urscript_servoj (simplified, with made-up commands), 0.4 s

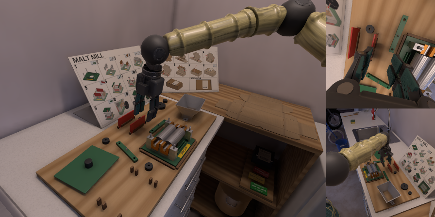R joints 121 32 55 93 -69 -69 -38, 828 -150 1024, 11 0 -99, -99 3 -11, 45. Torso joints 610. Base. Camera 519 312 1363, 40 -77 -50, -86 -50 9
servoj([2.1177, 0.5660, 0.9563, 1.6240, -1.2030, -1.2077, -0.6656])
rq_move(152)
set_torso([0.610])
set_base([0.000, 0.000, 0.0000])

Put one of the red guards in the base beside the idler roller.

servoj([2.0409, 0.5045, 0.9731, 1.4425, -1.1025, -1.3008, -0.7945])
set_base([0.000, 0.000, 0.0005])
